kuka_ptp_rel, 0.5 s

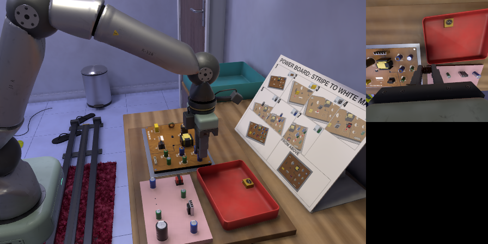R joints 10 23 3 94 -1 62 -9, 556 -67 108, 0 0 -100, 6 -100 0, 23. Torso joints 341. Base. Camera 381 -693 561, 17 85 -49, 98 -21 -1

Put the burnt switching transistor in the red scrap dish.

PTP_REL {A1 5.48, A2 7.48, A3 -1.26, A4 -5.89, A5 0.56, A6 -1.74, A7 -7.90}
GRIP(21.5)
